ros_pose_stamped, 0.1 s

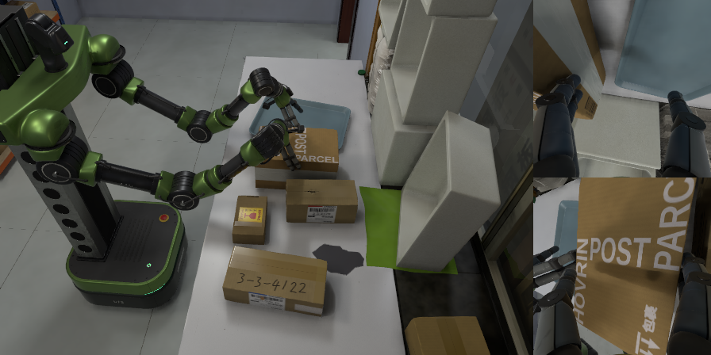R 770 -5 914, 37 45 -81, 18 -89 -41, 126, tips 0 -75 146, 12 83 143, -12 83 143. L 787 180 876, 57 -13 -81, 8 99 -10, 123, tips 0 75 145, 12 -65 150, -12 -65 150. Camera 777 -1039 1845, -6 68 -73, 100 8 -1
right_pose: {position: {x: 0.7701, y: -0.0047, z: 0.9135}, orientation: {x: -0.951, y: -0.044, z: -0.206, w: 0.227}}
right_gripper: {position: 0.1261}
right_thumb: {thumb_x: 0.0000, thumb_y: -0.0749, thumb_z: 0.1456}
right_index: {index_x: 0.0115, index_y: 0.0830, index_z: 0.1427}
right_middle: {middle_x: -0.0115, middle_y: 0.0830, middle_z: 0.1427}
left_pose: {position: {x: 0.7872, y: 0.1801, z: 0.8763}, orientation: {x: 0.023, y: 0.952, z: -0.062, w: 0.299}}
left_gripper: {position: 0.1232}
left_thumb: {thumb_x: 0.0000, thumb_y: 0.0752, thumb_z: 0.1454}
left_index: {index_x: 0.0115, index_y: -0.0651, index_z: 0.1496}
left_middle: {middle_x: -0.0115, middle_y: -0.0651, middle_z: 0.1496}

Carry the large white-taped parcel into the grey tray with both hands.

right_pose: {position: {x: 0.7700, y: -0.0008, z: 0.9206}, orientation: {x: -0.949, y: -0.046, z: -0.205, w: 0.235}}
right_gripper: {position: 0.1251}
right_index: {index_x: 0.0115, index_y: 0.0670, index_z: 0.1487}
right_middle: {middle_x: -0.0115, middle_y: 0.0670, middle_z: 0.1487}
left_pose: {position: {x: 0.7889, y: 0.1740, z: 0.8812}, orientation: {x: 0.025, y: 0.953, z: -0.059, w: 0.297}}
left_gripper: {position: 0.1261}
left_index: {index_x: 0.0115, index_y: -0.0811, index_z: 0.1436}
left_middle: {middle_x: -0.0115, middle_y: -0.0811, middle_z: 0.1436}
